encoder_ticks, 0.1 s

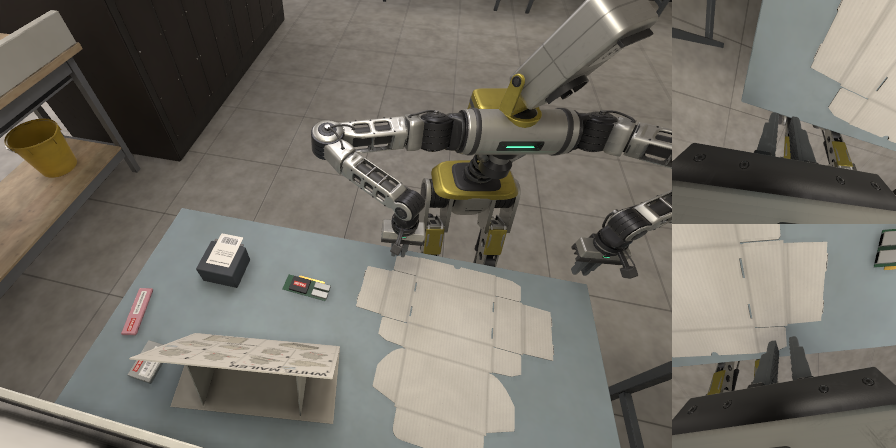R joints 110 85 -118 135 -94 83 -124, 295 -312 134, 0 0 -100, -11 -99 0, 16. L joints 108 52 -117 126 -88 73 -115, 350 190 133, 0 0 -100, -10 -99 0, 16. Torso joints 418. Base. Camera 865 -472 1008, -61 -2 -79, -2 100 -1
3301,3014,707,3579,977,2993,636,16,3275,2636,716,3477,1042,2881,740,16,418,0,0,2048

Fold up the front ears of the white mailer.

3301,3012,707,3579,978,2993,637,16,3275,2640,715,3477,1040,2881,737,16,418,0,0,1992
